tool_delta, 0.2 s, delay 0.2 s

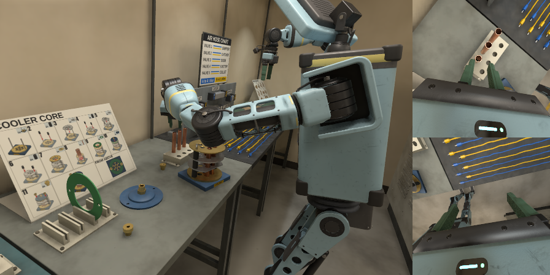R 329 88 1330, 0 100 0, 46 0 89, 110. L -113 314 1061, 3 87 50, 100 -1 -5, 30. Base. Camera 493, 3 32 95, 100 -9 0

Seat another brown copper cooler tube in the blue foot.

R500500500 L499494522501500500500 B500500500
